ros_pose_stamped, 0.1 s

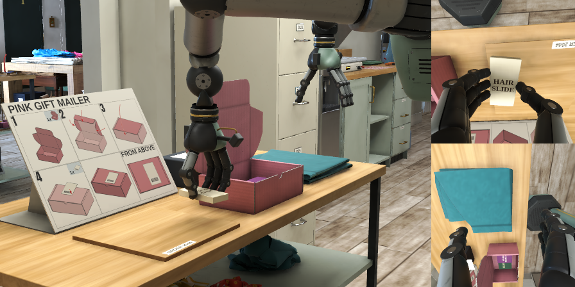R 496 -346 219, 0 -1 -100, -100 0 0, 126, tips 0 -75 145, 23 74 147, 0 74 147, -23 74 147. L 489 258 84, 2 0 -100, 14 99 0, 44, tips 0 32 145, 23 -30 146, 0 -30 146, -23 -30 147. Camera -315 1409 433, 55 -82 -18, -83 -56 0
right_pose: {position: {x: 0.4956, y: -0.3459, z: 0.2188}, orientation: {x: 0.708, y: -0.706, z: 0.004, w: 0.001}}
right_gripper: {position: 0.1261}
right_thumb: {thumb_x: 0.0000, thumb_y: -0.0753, thumb_z: 0.1451}
right_index: {index_x: 0.0230, index_y: 0.0737, index_z: 0.1467}
right_middle: {middle_x: 0.0000, middle_y: 0.0737, middle_z: 0.1467}
right_ring: {ring_x: -0.0230, ring_y: 0.0737, ring_z: 0.1467}
left_pose: {position: {x: 0.4892, y: 0.2579, z: 0.0844}, orientation: {x: 0.069, y: 0.998, z: -0.001, w: 0.012}}
left_gripper: {position: 0.0438}
left_thumb: {thumb_x: 0.0000, thumb_y: 0.0317, thumb_z: 0.1445}
left_index: {index_x: 0.0230, index_y: -0.0298, index_z: 0.1463}
left_middle: {middle_x: 0.0000, middle_y: -0.0298, middle_z: 0.1465}
left_ring: {ring_x: -0.0230, ring_y: -0.0297, ring_z: 0.1466}

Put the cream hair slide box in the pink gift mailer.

right_pose: {position: {x: 0.4955, y: -0.3461, z: 0.2181}, orientation: {x: 0.708, y: -0.706, z: 0.003, w: 0.001}}
right_index: {index_x: 0.0230, index_y: 0.0736, index_z: 0.1468}
right_middle: {middle_x: 0.0000, middle_y: 0.0736, middle_z: 0.1468}
right_ring: {ring_x: -0.0230, ring_y: 0.0736, ring_z: 0.1468}
left_pose: {position: {x: 0.4998, y: 0.2220, z: 0.1103}, orientation: {x: 0.029, y: 1.000, z: 0.001, w: 0.008}}
left_gripper: {position: 0.0289}
left_thumb: {thumb_x: 0.0000, thumb_y: 0.0103, thumb_z: 0.1387}
left_index: {index_x: 0.0230, index_y: -0.0174, index_z: 0.1434}
left_middle: {middle_x: 0.0000, middle_y: -0.0173, middle_z: 0.1436}
left_ring: {ring_x: -0.0230, ring_y: -0.0173, ring_z: 0.1437}
